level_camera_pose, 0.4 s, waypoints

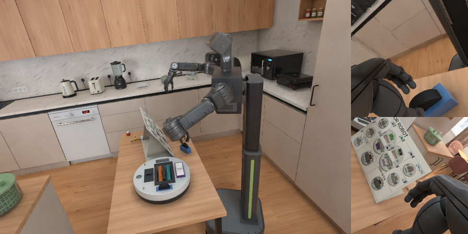R -103 493 1672, 0 100 0, -70 0 -72, 45, tips 13 10 104, 20 68 105, 6 68 105, -8 34 56, -18 33 50. L -16 744 1218, 0 100 0, -76 0 -65, 30, tips 12 -18 105, 20 -60 105, 5 -61 105, -8 -34 56, -18 -33 50. Base. Camera 1661, -4 41 91, 99 11 0
R474623668500600500430500428045t500500500i500500500m500500500r500500500l500500500 L496686554500600500424500435030t500500500i500500500m500500500r500500500l500500500 B500500500

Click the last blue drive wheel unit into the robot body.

Rt500499500l500500499 L496691554500600500424500435017t500492500i500507500m500507500l500500499
